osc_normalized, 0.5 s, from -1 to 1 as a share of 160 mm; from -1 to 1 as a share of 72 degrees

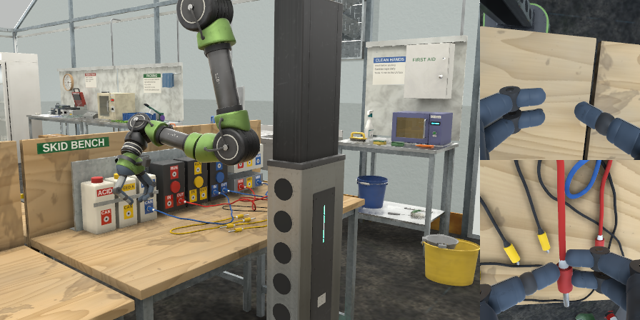R 285 -535 77, -2 -27 -96, 34 -91 25, 7, tips 0 -9 126, 12 13 130, -12 17 130. L 263 333 204, -26 0 -97, 0 100 0, 27, tips 0 23 130, 12 -22 131, -12 -21 131. Base. Camera -828 1140 546, 64 -75 -16, -76 -65 0

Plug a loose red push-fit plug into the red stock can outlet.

[0.025, 0.767, 0.231, -0.023, -0.061, -0.001, 1.00, 0.000, 0.000, 0.000, 0.000, 0.000, 0.000, 0.000, 0.000, 0.000, 0.000, 0.004, -0.001, 0.000, 0.000, 0.000, 0.57, 0.000, 0.000, 0.000, 0.000, 0.000, 0.000, 0.000, 0.000, 0.000, 0.000, 0.000, 0.000]
